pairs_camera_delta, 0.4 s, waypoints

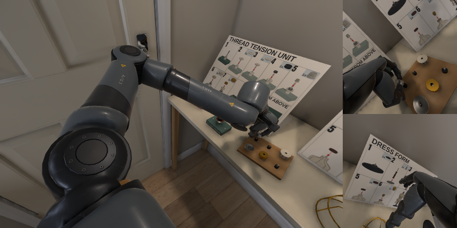R 513 76 278, 0 74 68, 98 -15 16, 96, tips 17 -13 122, 29 106 123, 6 107 125, -18 107 121. L 326 80 560, 0 75 66, -92 26 -30, 4, tips 17 -32 107, 25 -59 109, 6 -45 64, -13 -42 57. Camera 471, 0 -74 -67

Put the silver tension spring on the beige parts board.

R: position x=+0 y=+0 z=+0 | L: position x=-1 y=+7 z=+6 grip=-3 thumb thumb_x=+1 thumb_y=-5 thumb_z=-1 index index_x=+0 index_y=+5 index_z=-3 middle middle_x=+0 middle_y=+0 middle_z=+0 ring ring_x=+0 ring_y=+1 ring_z=+0
